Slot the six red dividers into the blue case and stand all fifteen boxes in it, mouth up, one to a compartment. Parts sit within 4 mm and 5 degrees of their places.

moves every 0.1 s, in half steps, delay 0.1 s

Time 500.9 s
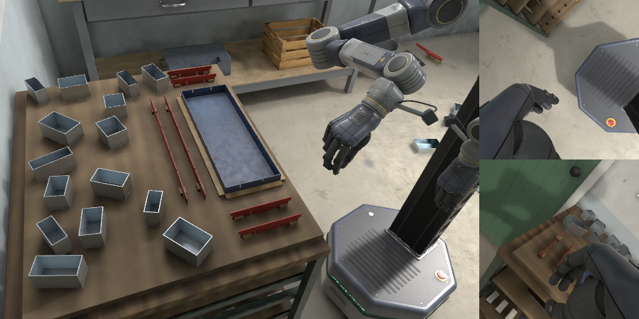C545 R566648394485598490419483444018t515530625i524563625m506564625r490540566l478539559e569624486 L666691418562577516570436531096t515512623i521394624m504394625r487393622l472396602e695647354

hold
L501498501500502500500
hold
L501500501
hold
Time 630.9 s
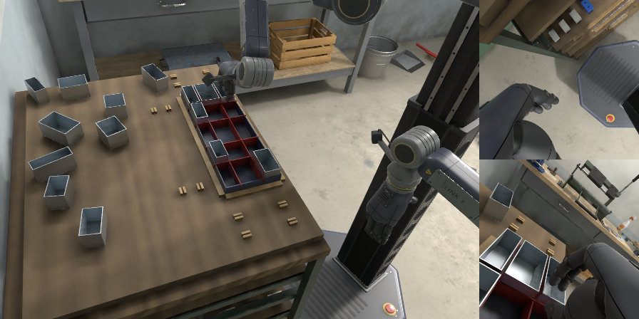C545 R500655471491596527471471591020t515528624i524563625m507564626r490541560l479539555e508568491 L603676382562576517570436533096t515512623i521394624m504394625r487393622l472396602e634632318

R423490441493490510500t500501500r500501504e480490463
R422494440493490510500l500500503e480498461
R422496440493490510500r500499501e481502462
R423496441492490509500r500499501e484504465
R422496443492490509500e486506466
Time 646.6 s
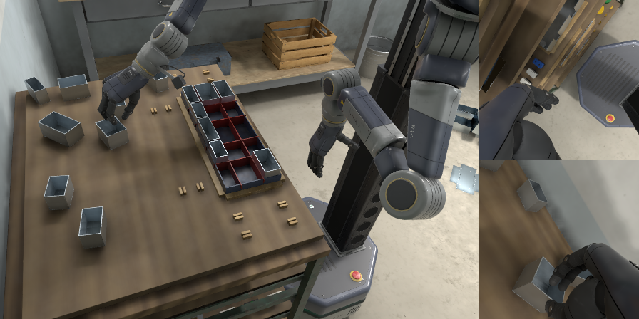C545 R433655438472596507426483435018t515530625i524563625m506564625r490540566l479539560e491569515 L578676430564576500576436512096t515512623i521394624m504394625r487393622l472396602e591632361

Re502538524
Re505562532
Re509570531 Le500502500
Re512568525
Re514572517
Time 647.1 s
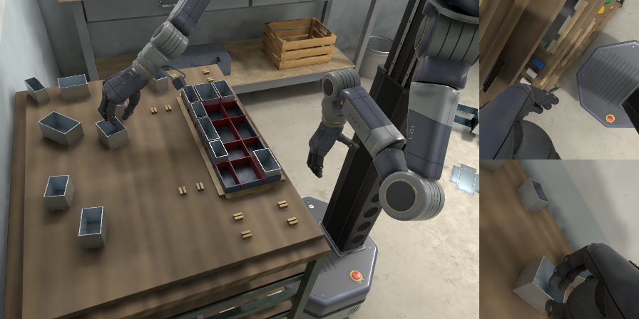C545 R433656438472596507426483435018t515530625i524563625m506564625r490540566l479539560e492581521 L578676430564576500576436512096t515512623i521394624m504394625r487393622l472396602e591633361

Re519576513
Re523574508
Re524574501
Re527572495
Re528568488
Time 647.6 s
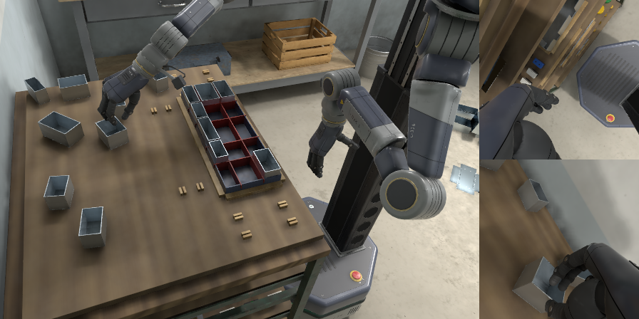C545 R433655438472596507426483435018t515530625i524563625m506564625r490540566l479539560e498601524 L578676430564576500576436513096t515512623i521394624m504394625r487393622l472396602e591632361

Re530562484
Re521542487
hold
hold
R503510500497498500500t500505500i500497501m500496500
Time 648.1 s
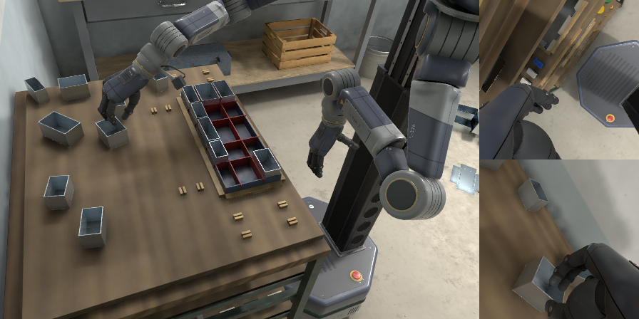C545 R433655438472596507426483435018t515530625i524563625m506564625r490540566l479539560e504614521 L578676430564576500576436512096t515512623i521394624m504394625r487393622l472396602e591632361

R504522501t500506500i500496501m500495500
R504522501t500506500i500495500m500495500
R503516500t500506500i500493500m500495500
R503510500t500505500i500493500m500495500
R503504500t500506500i500494500m500495500
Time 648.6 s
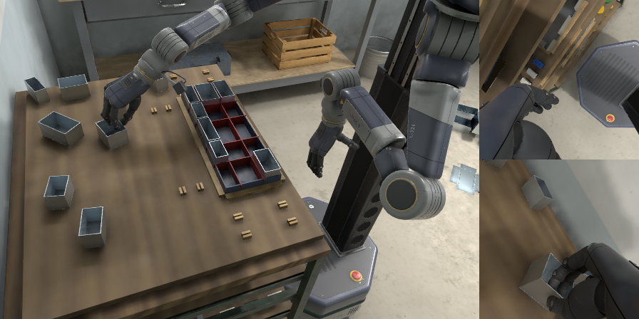C545 R433660438472596506426483435006t515537625i524558626m506558626r490540566l479539560e505616522 L578676430564576500576436513096t515512623i521394624m504394625r487393622l472396602e591632361

Ri500495499m500494499
R503498500t501505498m500499499
R501488501t501510496i498494498m500497498r500500498l500500498
R507476501t502515494i498492497m499495497r500500497l501500497
R534464511499506504500t502515494m499493496
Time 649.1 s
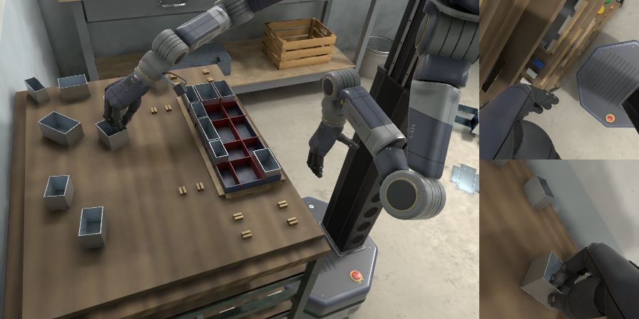C545 R433660438472596506426483435000t515540625i524553626m506555625r490540565l478539559e505616522 L578676430564576500576436512096t515512623i521394624m504394625r487393622l472396602e591632361

R567460521499510507500m499492496r500500497l501501497
R588464530497512509500i498492497r500500497e537532536
R598470532497514509500l500500498e544536535
R598476532499514510500t502515495r500500497l500500498e548538525
R598480532500514508500e550538518
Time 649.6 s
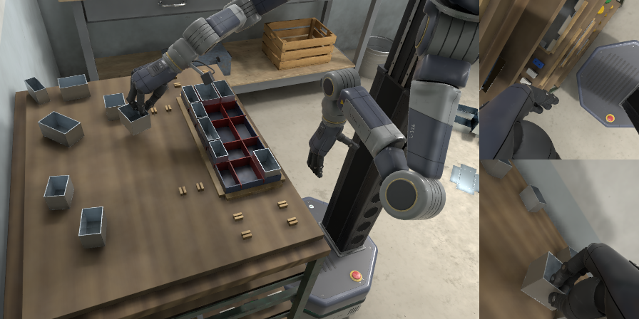C545 R451651444467594506422477442000t515541624i525552626m506554625r490540561l479540555e513623530 L578676430564576500576436513096t515512623i521394624m504394625r487393622l472396602e591632361

R599482530500514508500m500493497r500501497l500501498e551538514
R601484532500514508500e551536511
R601486532502514510500e550532509
R601488532502514510500r499501499l500501498e545526505
R602492533500514508500e538518507
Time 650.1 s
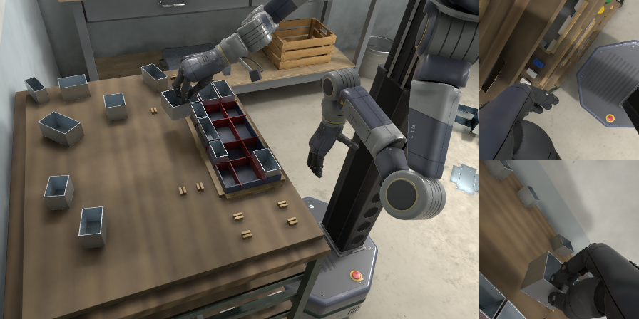C545 R477646453459591510418468452000t515541624i525552626m506555625r491541558l479541553e528633534 L578676430564576500576436513096t515512623i521394624m504394625r487393622l472396602e591632361

R599498530500514508500e526510505
R587502526501512507500i497492497r500501499
R568506522503510506500
R538506512
hold
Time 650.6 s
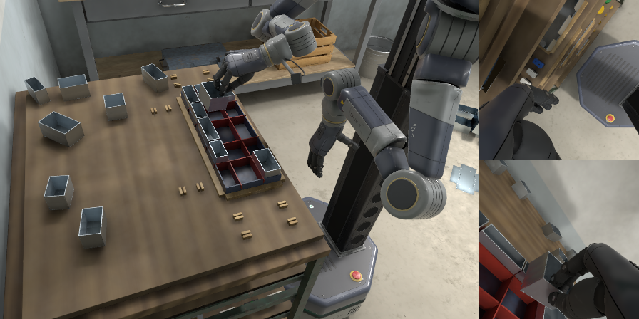C545 R501645460454587515416462462000t515541624i524552626m506555625r490542556l478542551e534635536 L578676430564576500576436512096t515512623i521394624m504394625r487393622l472396602e591632361

hold
hold
hold
hold
R503500503
hold
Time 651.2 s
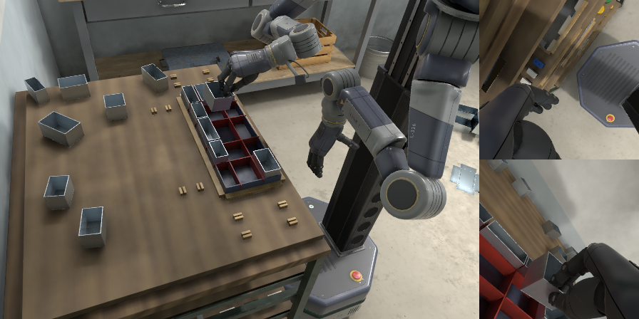C545 R502646461454587516415462462000t515541624i524552626m506555625r490542556l478542551e534635535 L578676430564576500576436513096t515512623i521394624m504394625r487393622l472396602e591632361

hold
R501500501
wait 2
R504504499497510503500
R504510499497518503500t503515495m499492496r500501499
R504518499500512503500
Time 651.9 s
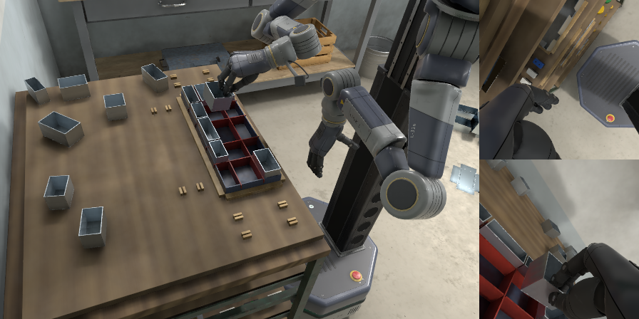C545 R502646461454587517415462463000t514541624i524552626m506555625r490542556l478542551e535636535 L578676430564576500576436513096t515512623i521394624m504394625r487393622l472396602e591632361

R503524500
R497522503
R496516504
R499514504
R503514500
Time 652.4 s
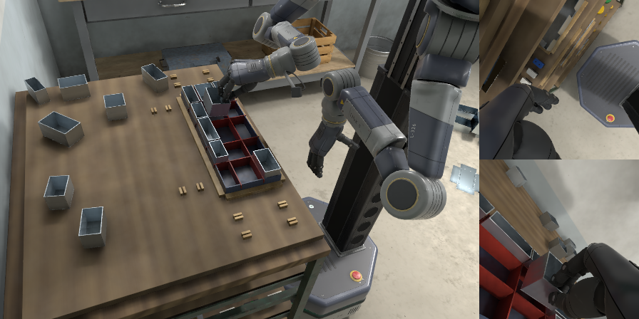C545 R502652461454586520413460470000t515542625i524552626m506554625r490543556l478542551e535637534 L578676430564576500576436512096t515512623i521394624m504394625r487393622l472396602e591632361

R508508497
R513502496499502499500
R506504497497500494500
R496510501496498487500
R489516506493498476500
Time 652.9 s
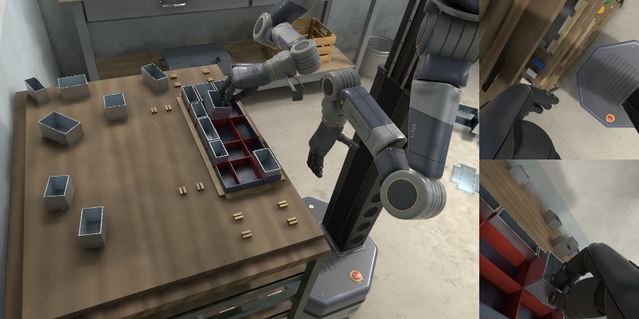C545 R503654460455587519412462471000t514542625i524552626m506554625r490543556l478542551e536637534 L578676430564576500576436512096t515512623i521394624m504394625r487393622l472396602e591632361

R483520506490500470500
R487520504494500477500
R493516501500500486500
R497510500
hold
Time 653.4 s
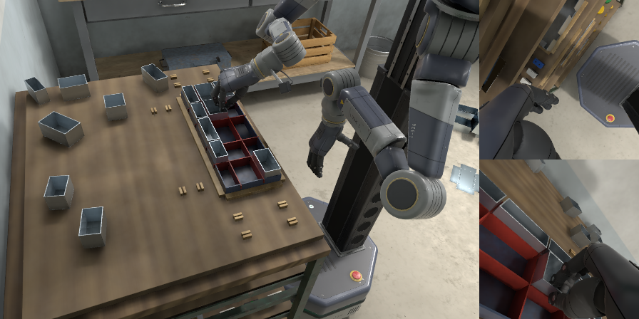C545 R500660461474596514406479472000t515541625i524552626m506554625r490543556l478542551e538636538 L578676430564576500576436513096t515512623i521394624m504394625r487393622l472396602e591632361

hold
hold
Rt503511496i498494497m500494497
R503504500t501504499i499498499m500498499
Rt500499500i500501500m500501500
